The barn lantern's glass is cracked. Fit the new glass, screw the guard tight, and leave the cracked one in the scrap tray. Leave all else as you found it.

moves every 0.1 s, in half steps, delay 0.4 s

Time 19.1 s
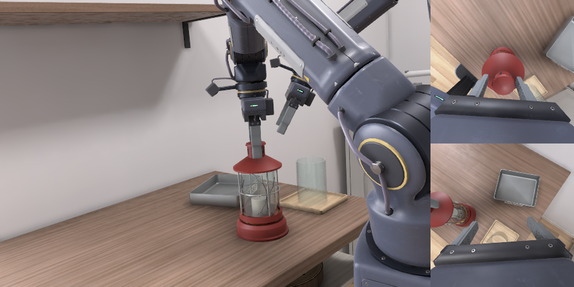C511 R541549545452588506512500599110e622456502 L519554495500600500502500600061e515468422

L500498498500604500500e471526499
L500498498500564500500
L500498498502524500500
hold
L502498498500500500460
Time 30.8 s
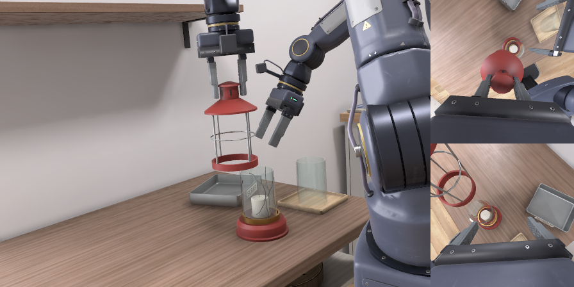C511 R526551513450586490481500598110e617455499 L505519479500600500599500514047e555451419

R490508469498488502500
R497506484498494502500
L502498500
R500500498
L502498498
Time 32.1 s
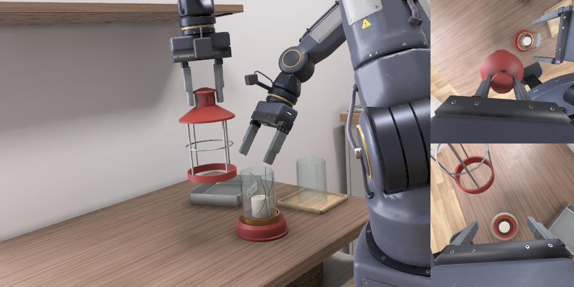C511 R518556495450584479462500592110e609457501 L495520467500600500599500517047e550449412

hold
R502502498
R496526499
R489554498500498500495
R487570498
R491572497500500500490
R496558499
R500542498
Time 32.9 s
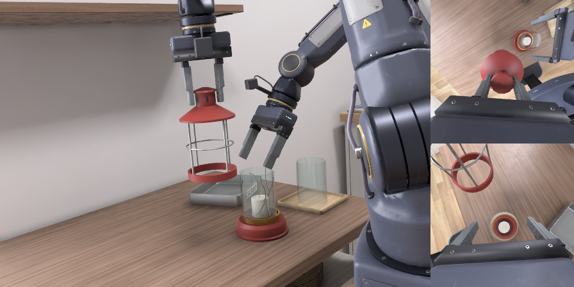C511 R518560495450584479462500592110e607458502 L495519467500600501599500517047e550449413

R502520498
hold
hold
R500498498500500500470
hold
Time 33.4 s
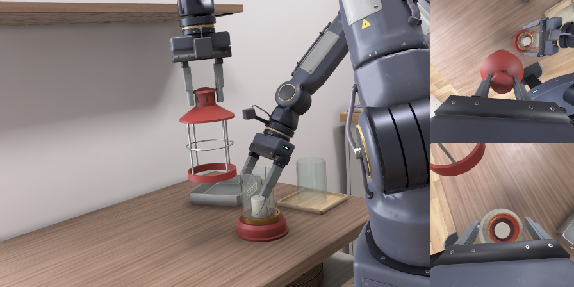C511 R516575495450584479461500592100e597467509 L495520467500600500599500517047e550449412

hold
hold
hold
R502498500
hold
hold
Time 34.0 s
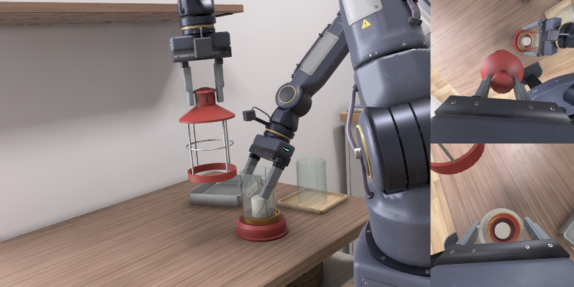C511 R516576495450584479461500592089e597468510 L495520467500600500599500517047e550449413

R502498498502500500490
hold
R502498498500500500500
R502500500
hold
hold
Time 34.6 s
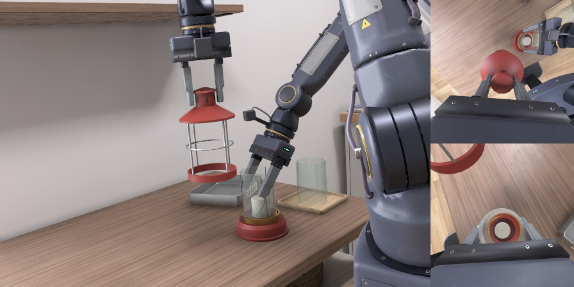C511 R516576495450584479461500592077e597467509 L495520467500600500599500517047e550449413

hold
R502478498e511490494
R502452498e521476482
R500426498e531462470
R499414504e537462467 Le505502507
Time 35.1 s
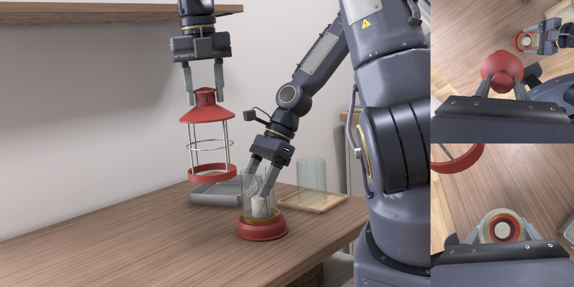C511 R516576495450584479461500592077e597468510 L495520467500600500599500517047e550449413

R493422530502508500500e532472476
R488442559500514500500e519488491
R481468585500520500500e501504506
R477494598500524500500
R476508604500526500500
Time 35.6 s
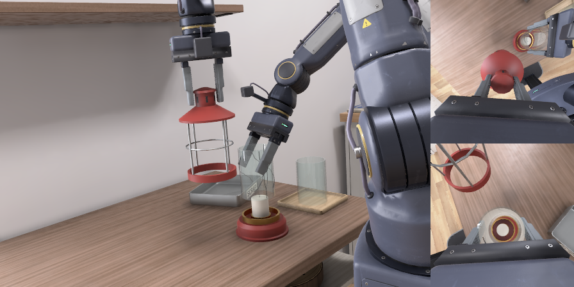C511 R515560496450584479462500592077e603461504 L495520467500600500599500517047e551449413

R478508605500526502500
R478508604502526502500
R478508605502526500500
R476508606502526500500
R478506605502526502500
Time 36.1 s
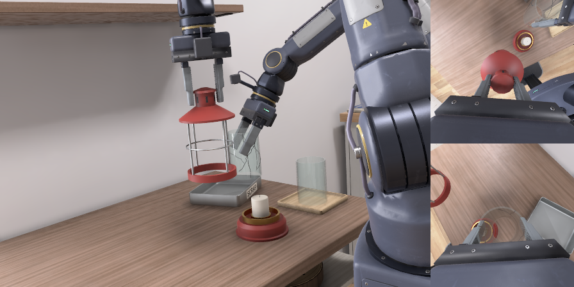C511 R510556520448584489481501598077e603462506 L495520467500600500599500517047e551449413

R478506605502526502500
R479508601500526502500
R482522591500526500500
R485536574502526500500
R491540542502520502500
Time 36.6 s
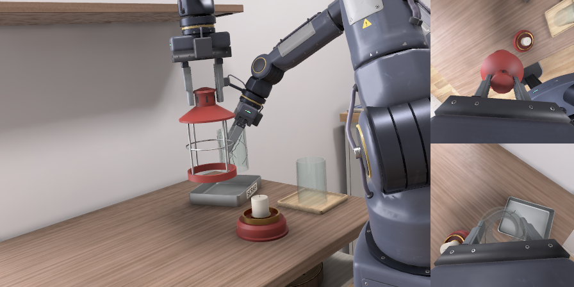C511 R503559549446584503505500600077e595470511 L495520467500600500599500517047e551449413

R497538519502516502500
R501522504
R499506496500502500500
R502496498
hold
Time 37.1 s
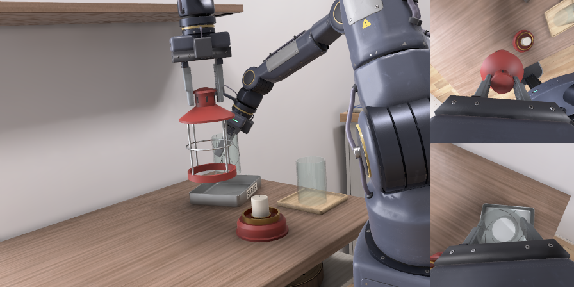C511 R499567568448584514526500597077e585481516 L495520467500600500599500517047e551449413

R502500498
R502518498
R502540498e495526517
R502550498
R502546498
R502536498
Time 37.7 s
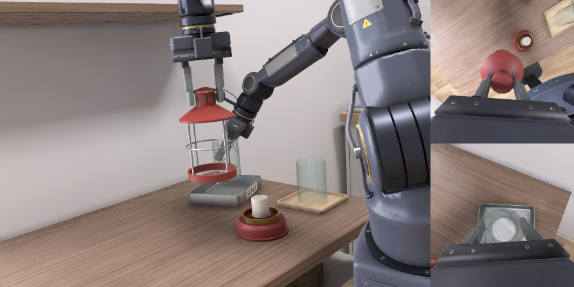C511 R499570568448584515528499596077e584483516 L495520467500600500599500517047e551449413

R502526498500500500525
R502514498
hold
hold
hold
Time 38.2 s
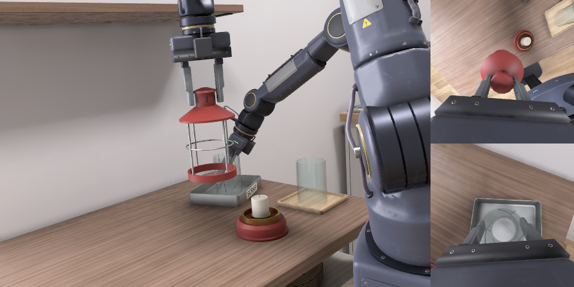C511 R499581568448584515528500596077e583489519 L495520467500600500599500517047e551449413

hold
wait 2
R511464496500500500503
R521432492500500500507
R532410486
R545412480
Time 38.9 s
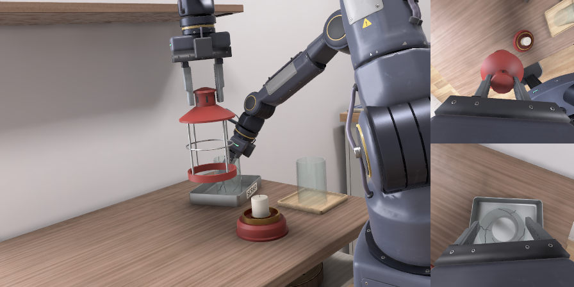C511 R499583568448584515528500596102e582490520 L495520467500600500599500517047e551449413

R563428466500496498500
R583456453499490496500
R591480443499486496500
R595492442499486496500e581458490
R595496440497488496500
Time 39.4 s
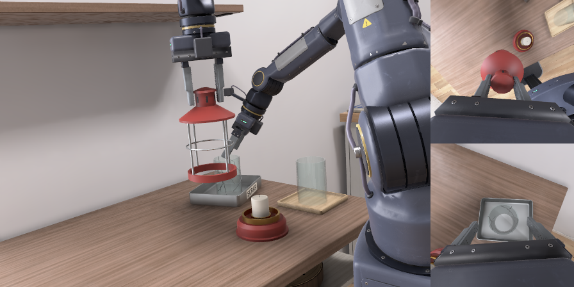C511 R507565565448584515528499596109e590477515 L495520467500600500599500517047e551449413

R595496442499488496500
R597498440499486496500
R591502441497488496500
R584508446497488494500
R571510455499490496500
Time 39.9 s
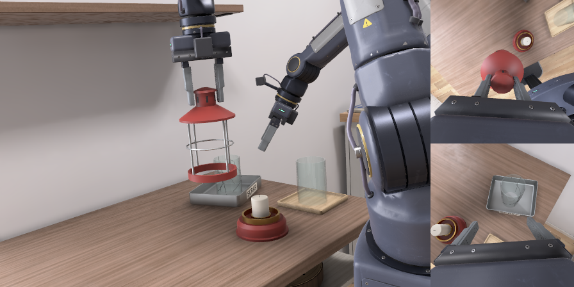C511 R532561551449586509517499599109e610463510 L495520467500600500599500517047e551449413

R553508466499492496500
R537504477500494498500
R518504487
hold
hold
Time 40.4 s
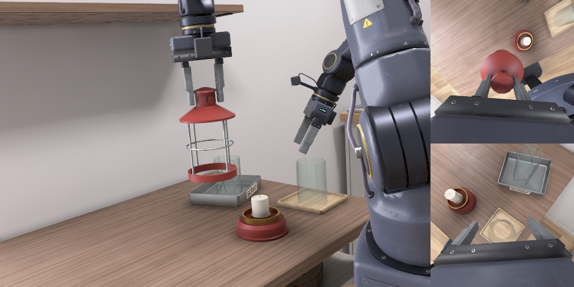C511 R554562537451587504507499600109e627456503 L495520467500600500599500517047e551449413

R500500498
hold
hold
R498528500
R492558501500500500496
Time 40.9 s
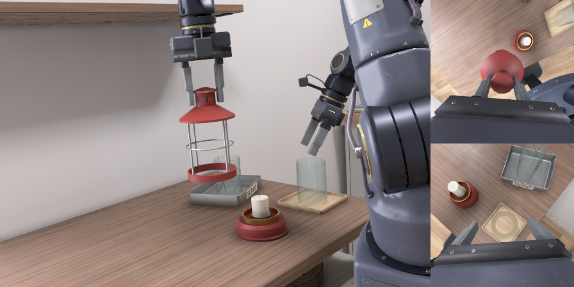C511 R557563535452588503505499600109e630455502 L495520467500600500599500517047e551449413

R492574501
R494574503500500500491
R498558500
R500540498
R502520498
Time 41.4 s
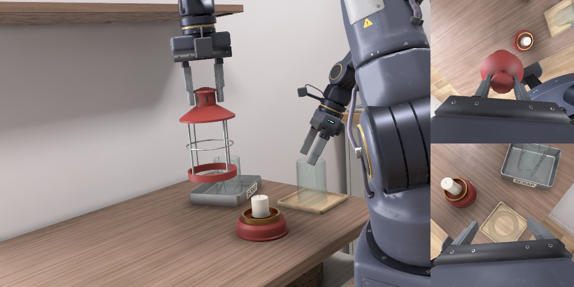C511 R556571536452588502505500600109e627458507 L495520467500600500599500517047e551449413

R502506498
hold
R500498498500500500470
hold
hold
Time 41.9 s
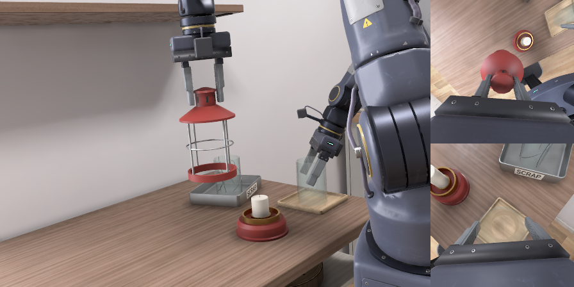C511 R555583537452588502505500600100e624467517 L495520467500600500599500517047e551449413

hold
hold
hold
hold
hold
hold
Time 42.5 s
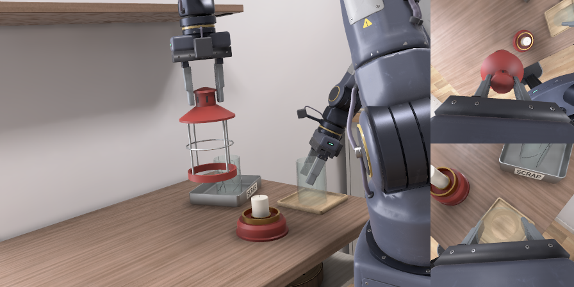C511 R555583536452588502505500600077e623467517 L495520467500600500599500517047e551449413

R502498498500500500490
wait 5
R499472494
R494444489500496500500
R482420477500490500500e510460452
R469412465500486500500
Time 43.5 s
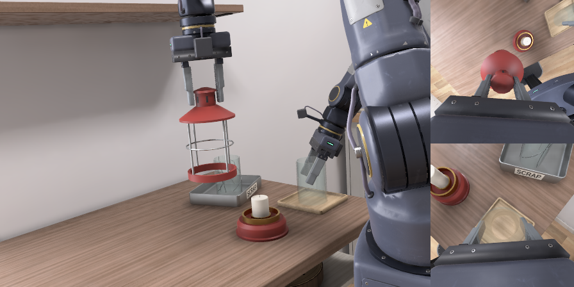C511 R555583536452588502505500600077e624467517 L495520467500600500599500517047e551449413

R457414455500482500500
R450422446500480500500
R444436437500480500500
R437450430500480502500
R432466427500480502500
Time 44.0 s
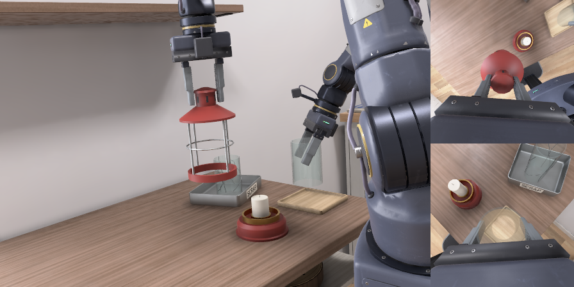C511 R550567531452588498497500600077e625459507 L495520467500600500599500517047e551449413

R429480421500480500500
R429488423500482500500
R432492425500484500500
R439496432500486502500
R449500442500488502500
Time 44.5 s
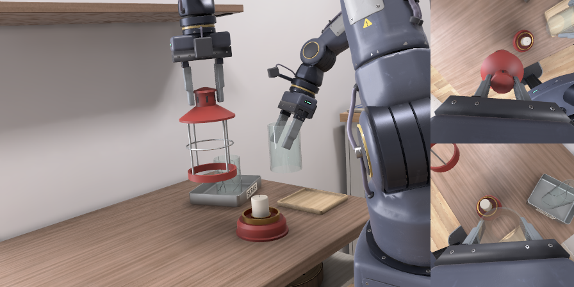C511 R534554514453588490479500598077e621454499 L495520467500600500599500517047e551449413

R467506461500490500500e467514508
R482512477500490500500e478514514
R494512489
hold
hold
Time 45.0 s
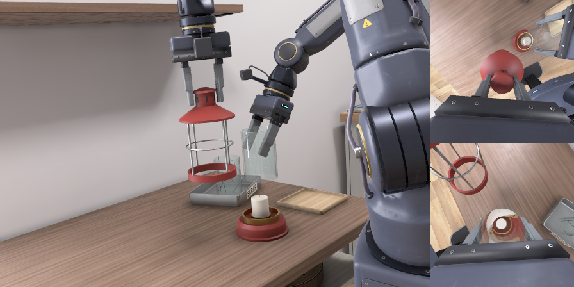C511 R517553497455588484466500594077e608455497 L495520467500600500599500517047e551449413

hold
hold
R502522500
R504546499
R504560499
R504558497
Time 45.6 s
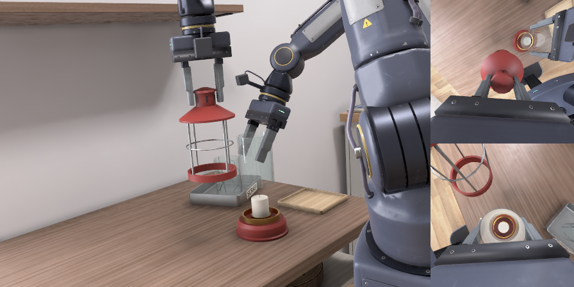C511 R516555495455588482463500593077e605457499 L495520467500600500599500517047e551449413

R504548497
R502534500
R502526500
R502522498
R502520498
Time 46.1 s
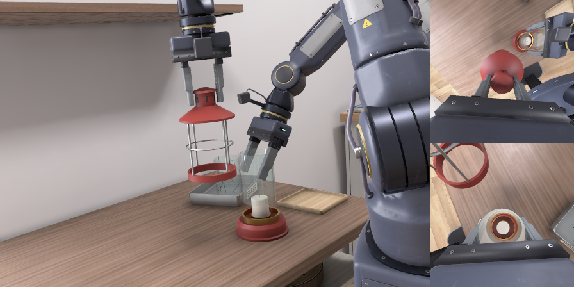C511 R516567495455588482463500593077e599461503 L495520467500600500599500517047e551449413

R502518498
R502510500
R502502500
hold
hold
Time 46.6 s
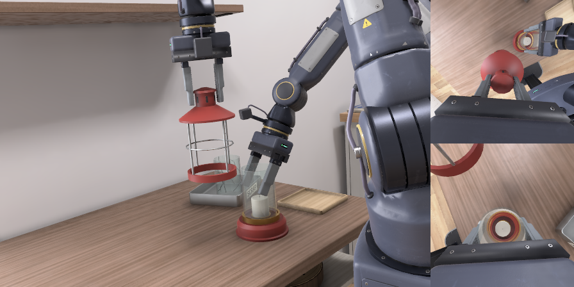C511 R516575495455588482463500593077e595465505 L495520467500600500599500517047e551449413

R502502498500500500525
hold
hold
hold
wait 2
R506482501500500500503
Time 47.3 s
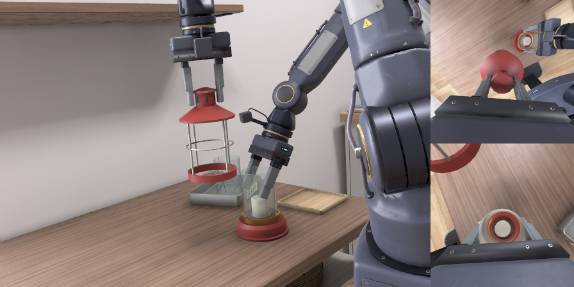C511 R516576495455588482463500593077e594466506 L495520467500600500599500517047e551449413

R517454505
R529428513500500500505 L514498510500502500500
R534418522 L532498531
R538426544500506500500 L550498554500504502500
R539444568500520500500 L561498568500506502500
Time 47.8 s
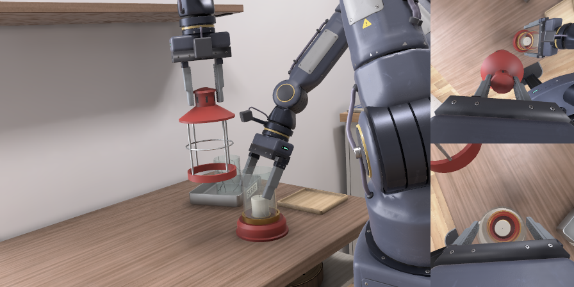C511 R517575495456588482463500593105e595466506 L495520467500600500599500517047e551449413

R538462587500530500500e552488497 L568498573500508500500
R537474593500530500500 L566498572500506500500
R535480595500530500500 L561500566500506500500
R536482597500530500500 L553502556
R535482595500530500500 L540506542502504500500
